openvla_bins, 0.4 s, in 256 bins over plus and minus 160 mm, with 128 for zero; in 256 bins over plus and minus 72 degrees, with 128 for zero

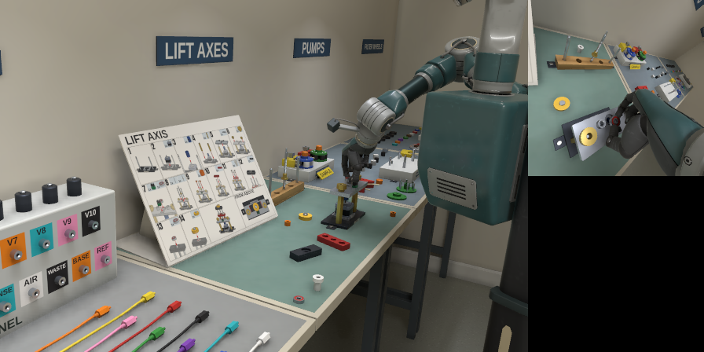R 234 15 1434, -4 97 26, -17 -26 95, 8, tips 18 30 107, 18 62 108, 6 45 62, -10 43 56, -22 41 51. Base. Camera 504, 5 -96 -27

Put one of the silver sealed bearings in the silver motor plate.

126 130 132 128 126 127 0 128 128 128 128 128 128 128 128 128 128 128 128 128 128 128 128 128 128
